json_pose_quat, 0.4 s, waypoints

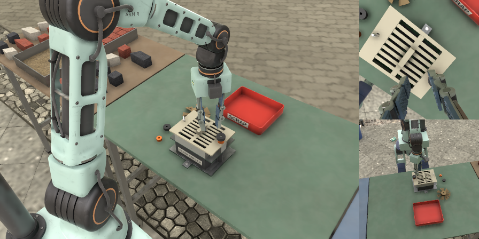R 456 11 165, 0 0 -100, 80 -60 0, 35. Base. Camera -88 -404 812, 52 52 -68, 67 -74 -6
{"arm": {"position": [0.456, 0.011, 0.165], "rotation": [0.001, 0.894, 0.448, 0.000], "gripper": 0.035}, "base": [0.000, 0.000, 0.000]}

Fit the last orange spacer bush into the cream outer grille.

{"arm": {"position": [0.435, 0.100, 0.157], "rotation": [-0.001, 0.635, 0.773, -0.001]}}
